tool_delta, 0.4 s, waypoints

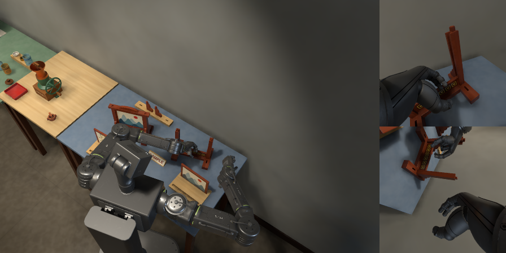R 297 1492 845, 68 65 35, -46 0 89, 31, tips 12 17 104, 20 61 105, 5 61 105, -8 34 56, -18 32 50. L 86 1592 969, 36 92 -15, -41 1 -91, 29, tips 13 -18 104, 20 -60 105, 5 -60 105, -8 -34 55, -18 -33 50. Base. Camera 2523, 3 81 59, 100 -4 0

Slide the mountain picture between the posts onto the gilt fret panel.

R500500500500500500499t500500500i500499500m500500500r500500500l500500500 L573625467489500523501t500499500i500500500m500501500l500500500
